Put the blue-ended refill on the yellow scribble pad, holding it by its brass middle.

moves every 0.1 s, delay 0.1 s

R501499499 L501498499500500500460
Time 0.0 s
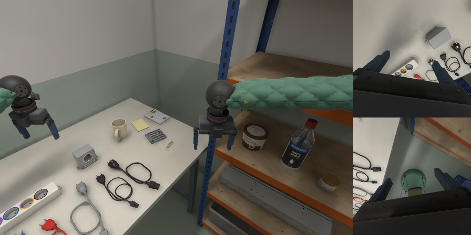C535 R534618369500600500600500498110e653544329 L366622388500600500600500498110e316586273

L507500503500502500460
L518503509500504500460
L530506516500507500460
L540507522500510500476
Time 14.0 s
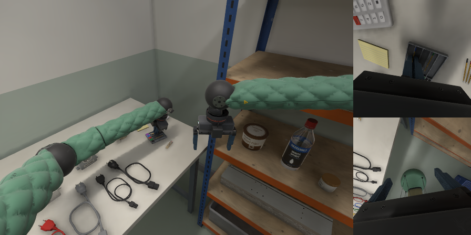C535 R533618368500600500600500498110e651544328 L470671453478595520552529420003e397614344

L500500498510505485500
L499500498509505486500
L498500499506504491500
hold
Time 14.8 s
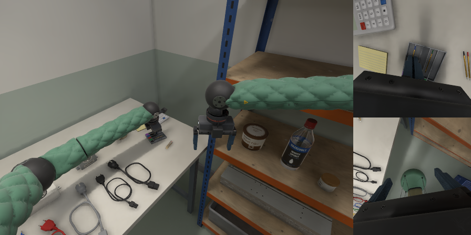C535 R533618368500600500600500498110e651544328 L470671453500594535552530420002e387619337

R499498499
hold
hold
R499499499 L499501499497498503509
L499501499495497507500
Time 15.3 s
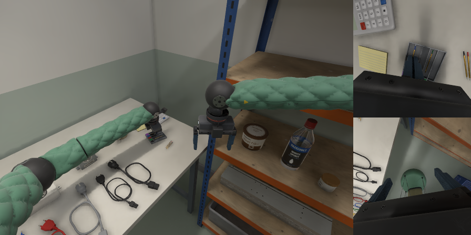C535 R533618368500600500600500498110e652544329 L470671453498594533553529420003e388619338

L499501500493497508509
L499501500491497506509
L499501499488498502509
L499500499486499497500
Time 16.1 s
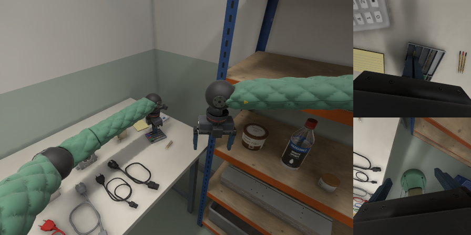C535 R533618368500600500600500498110e651544328 L470672453499600501555501416002e401614345

L500493498499500499500
L499491498
L499489499e507493506
L499487499
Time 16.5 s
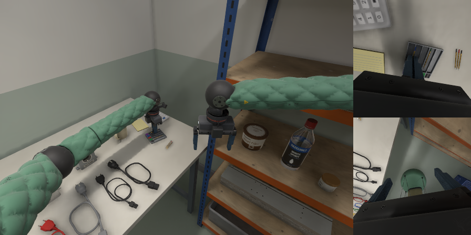C535 R533618368500600500600500498110e651544328 L470669453500600500555500416002e400613346

L500487499
L500488499
hold
hold
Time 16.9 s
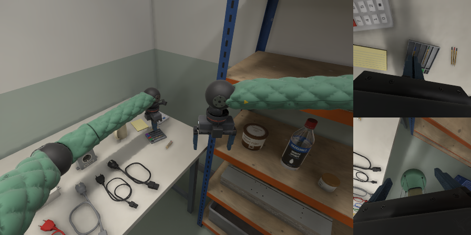C535 R533618368500600500600500498110e651544328 L470664453500600500555500416002e400611346

hold
L499498499
L498498500500500500497
L493497504500504500500
L488497508500509500500
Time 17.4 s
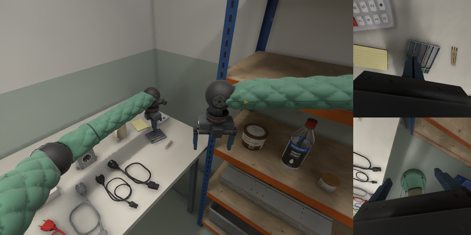C535 R533618368500600500600500498110e651544328 L469664454500600500553500415001e400611347

L482497512500513500508
L478497515500515500490
L477496516500516500500
L476496517501516500508
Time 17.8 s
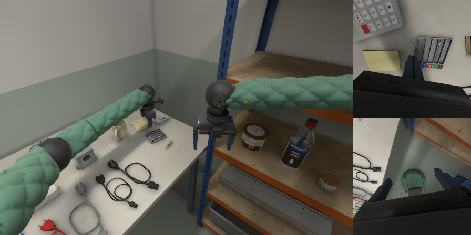C535 R533618368500600500600500498110e651544328 L460664460500600500533500406001e399607348

L477497517501516500500
L476499517500516500500
L478500516500516500500
L478502516501516500500
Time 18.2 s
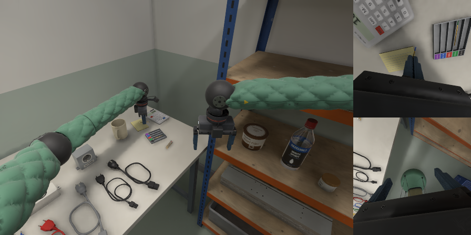C535 R533618368500600500600500498110e652544328 L451664468500600500510500401002e401602351

L482507513501515500500
L485511509500513500500
L491512505500511500500
L495510502501508500500
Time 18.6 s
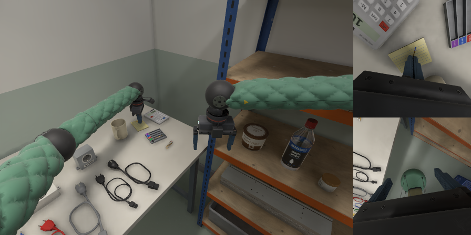C535 R533618368500600500600500498110e652544328 L444669473500600499490500400002e404601352

L499507499501504500500
L500504498
L500501498
L499499499500500500500
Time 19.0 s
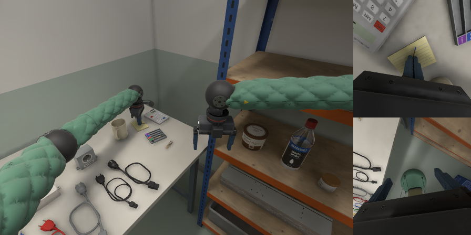C535 R533618368500600500600500498110e652544328 L444671473500600500487500401002e405602352

hold
hold
L500498498500500500513
hold
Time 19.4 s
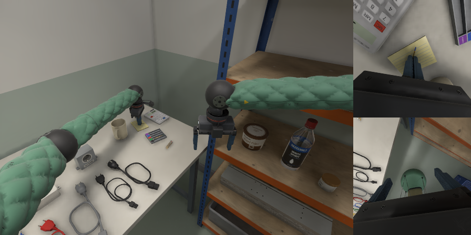C535 R533618368500600500600500498110e652544328 L444671473500600500486500401005e405602352

hold
hold
L500497498
L500486498
L499473497
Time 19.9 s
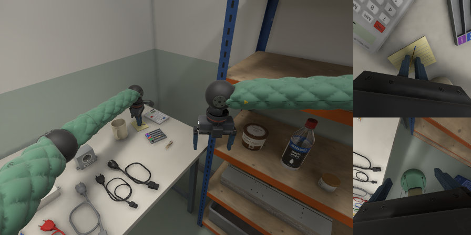C535 R533618368500600500600500498110e651544328 L444670473500600500486500401015e404601352

L499458492e496485505
L499451486e488483502
L499454481e485487499
L499463478
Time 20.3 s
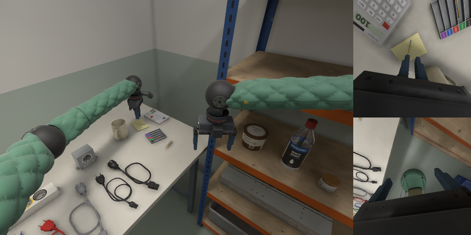C535 R533618368500600500600500498110e652544328 L444652468500600501486501401015e394596350

L499478484
L500491493
hold
L500499499
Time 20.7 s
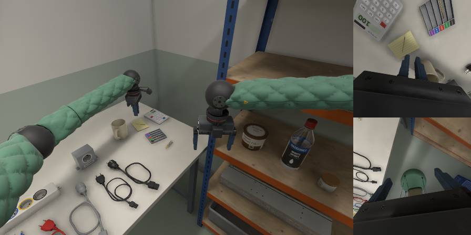C535 R533618368500600500600500498110e652544328 L444646465500600500486500401015e390595349

hold
hold
hold
hold
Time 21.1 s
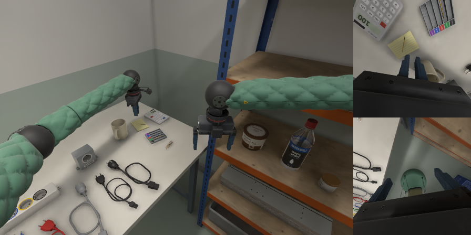C535 R533618368500600500600500498110e652544328 L444646464500600500486500401015e390595349

hold
hold
hold
hold
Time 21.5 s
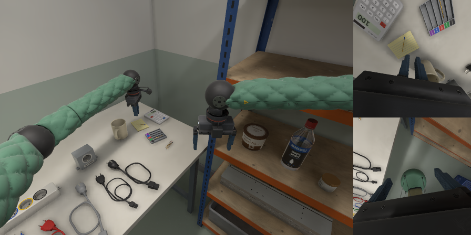C535 R533618368500600500600500498110e652544328 L444646465500600500486500401015e390595349

hold
hold
hold
hold
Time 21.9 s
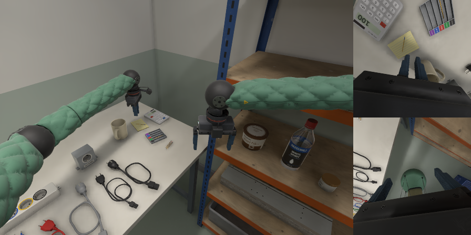C535 R533618368500600500600500498110e652544328 L444646465500600500486500401015e390595349

done
